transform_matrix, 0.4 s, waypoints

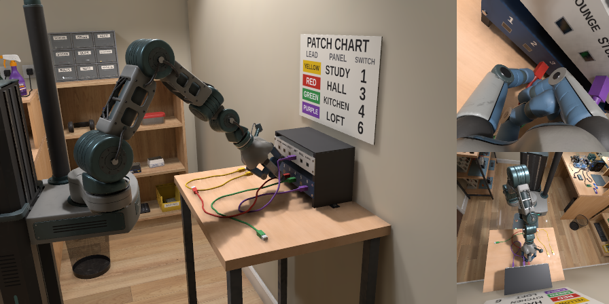R 611 16 904, 66 7 -75, 12 -99 1, 3, tips 0 -10 158, -15 0 130, 0 11 157, 23 0 97. Base. Camera 234 -1149 1372, 18 94 -30, 98 -20 -4
matrix: 0.746 0.120 0.655 0.611 0.095 -0.993 0.073 0.016 0.659 0.008 -0.752 0.904; gripper: 0.003; thumb: 0.000 -0.010 0.158; index: -0.015 0.000 0.130; middle: 0.000 0.011 0.157; ring: 0.023 0.000 0.097
base: 0.000 0.000 0.000

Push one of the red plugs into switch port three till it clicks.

matrix: 0.739 0.117 0.664 0.630 0.093 -0.993 0.072 0.017 0.668 0.009 -0.744 0.904; gripper: 0.000; thumb: 0.000 0.006 0.150; index: -0.018 0.000 0.127; middle: 0.000 -0.004 0.151; ring: 0.024 0.000 0.098
